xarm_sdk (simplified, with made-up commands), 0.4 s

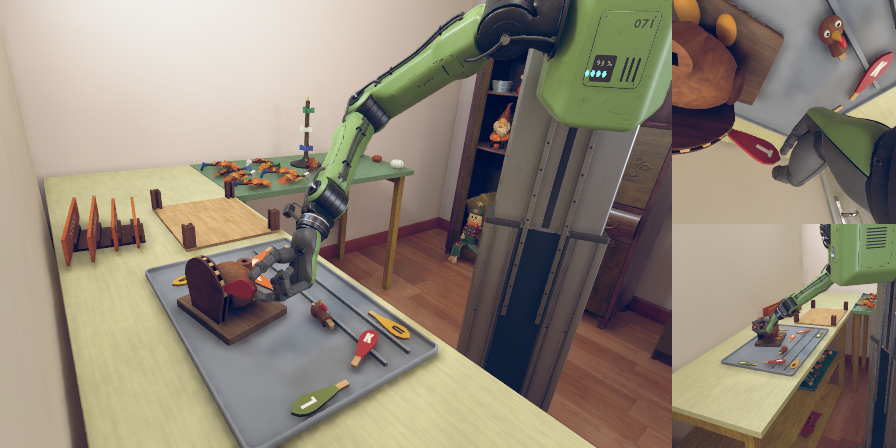R 416 -477 146, 94 -34 -2, 12 39 -91, 10, tips 15 28 125, 16 63 125, 6 43 74, -10 40 66. Base. Camera 901 -164 495, -87 -32 -37, -37 93 6
arm.set_servo_cartesian([416.0, -476.9, 146.5, -91.3, 23.8, -110.4])
arm.set_gripper_position(87)
arm.move_thumb(15.0, 28.5, 124.6)
arm.move_index(15.7, 63.3, 124.8)
arm.move_middle(6.2, 43.3, 74.1)
arm.move_ring(-9.8, 40.4, 66.0)
base.move(0.0, 0.0, 0.0)

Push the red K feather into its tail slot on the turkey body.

arm.set_servo_cartesian([414.0, -458.8, 154.3, -92.7, 23.7, -110.9])
arm.set_gripper_position(149)
arm.move_thumb(15.1, 24.4, 124.5)
arm.move_index(15.5, 69.9, 124.8)
arm.move_middle(6.2, 43.2, 74.9)
arm.move_ring(-9.8, 40.2, 66.6)
